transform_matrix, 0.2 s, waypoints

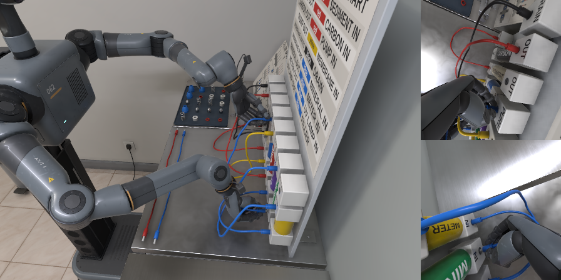R 743 -197 80, 82 32 -46, -28 -49 -83, 2, tips 14 41 122, 25 60 126, 6 58 125, -13 51 121. L 756 27 275, 82 -49 -29, 18 -26 95, 3, tips 13 -39 122, 24 -57 125, 6 -60 126, -13 -48 119. Base. Camera 662 -668 791, -10 74 -67, 99 10 -3
right matrix: 0.494 -0.275 0.825 0.743 -0.812 -0.485 0.324 -0.197 0.311 -0.830 -0.463 0.080; gripper: 0.002; thumb: 0.014 0.041 0.122; index: 0.025 0.060 0.126; middle: 0.006 0.058 0.125; ring: -0.013 0.051 0.121
left matrix: 0.542 0.177 0.821 0.756 0.831 -0.262 -0.492 0.027 0.128 0.949 -0.289 0.275; gripper: 0.003; thumb: 0.013 -0.039 0.122; index: 0.024 -0.057 0.125; middle: 0.006 -0.060 0.126; ring: -0.013 -0.048 0.119
base: 0.000 0.000 0.000

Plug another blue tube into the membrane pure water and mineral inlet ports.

right matrix: 0.497 -0.272 0.824 0.755 -0.811 -0.484 0.329 -0.194 0.309 -0.832 -0.461 0.078; gripper: 0.001; thumb: 0.021 0.067 0.109; index: 0.023 0.037 0.116; middle: 0.006 0.048 0.120
left matrix: 0.540 0.173 0.823 0.765 0.831 -0.261 -0.491 0.026 0.130 0.950 -0.285 0.274; gripper: 0.000; thumb: 0.020 -0.065 0.109; index: 0.022 -0.038 0.117; middle: 0.006 -0.049 0.121
base: 0.000 0.000 -0.001
